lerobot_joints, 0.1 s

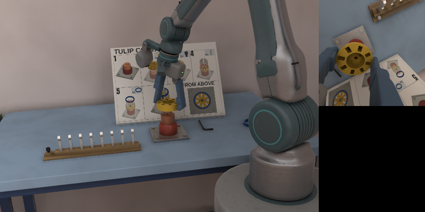R joints -25 10 120 12 36 58, 459 233 120, 18 22 -96, 64 72 28, 79. Torso joints 69. Camera -712 408 491, 94 -14 -32, -16 -99 -4
{"j1.pos": -25.0, "j2.pos": 9.8, "j3.pos": 119.9, "j4.pos": 11.8, "j5.pos": 35.7, "j6.pos": 57.6, "grip.pos": 88, "t1.pos": 68.8}

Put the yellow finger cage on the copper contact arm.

{"j1.pos": -25.7, "j2.pos": 10.1, "j3.pos": 120.7, "j4.pos": 12.1, "j5.pos": 34.8, "j6.pos": 58.0, "grip.pos": 77, "t1.pos": 68.8}
